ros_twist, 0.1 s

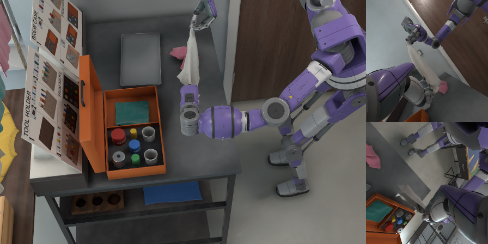R 534 -16 1177, 70 48 -53, -71 36 -60, 0, tips 15 41 125, 17 52 126, 3 47 125, -13 47 121. L 561 147 978, -5 -57 -82, 7 82 -57, 0, tips 16 -35 123, 23 -49 125, 4 -45 124, -13 -47 122. Base. Camera 720 1359 2507, -6 -58 -81, -99 12 -2

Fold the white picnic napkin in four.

right_twist: {linear: {x: 0.000, y: 0.000, z: 0.000}, angular: {x: 0.00, y: 0.00, z: 0.00}}
right_gripper: {position: 0.000}
right_thumb: {thumb_x: 0.000, thumb_y: 0.000, thumb_z: 0.000}
right_index: {index_x: 0.000, index_y: 0.000, index_z: 0.000}
right_middle: {middle_x: 0.000, middle_y: 0.000, middle_z: 0.000}
right_ring: {ring_x: 0.000, ring_y: 0.000, ring_z: 0.000}
left_twist: {linear: {x: 0.000, y: 0.000, z: 0.000}, angular: {x: 0.00, y: 0.00, z: 0.00}}
left_gripper: {position: 0.000}
left_thumb: {thumb_x: -0.020, thumb_y: 0.120, thumb_z: 0.050}
left_index: {index_x: 0.010, index_y: -0.130, index_z: 0.050}
left_middle: {middle_x: -0.010, middle_y: -0.110, middle_z: 0.030}
left_ring: {ring_x: 0.000, ring_y: -0.070, ring_z: 0.000}
cmd_vel: {linear: {x: 0.000, y: 0.000}, angular: {z: 0.00}}
